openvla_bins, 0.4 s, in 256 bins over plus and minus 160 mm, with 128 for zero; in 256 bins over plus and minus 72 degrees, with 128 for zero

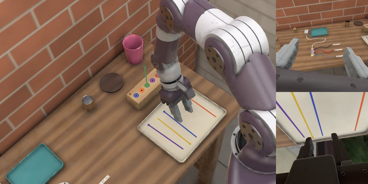R 146 68 1163, 32 74 59, 71 -60 37, 40. L 5 367 716, -62 -40 68, 79 -38 49, 94. Camera 1098, -8 -55 -83

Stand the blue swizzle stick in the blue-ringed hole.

129 142 139 120 139 120 110 128 128 128 128 128 128 255
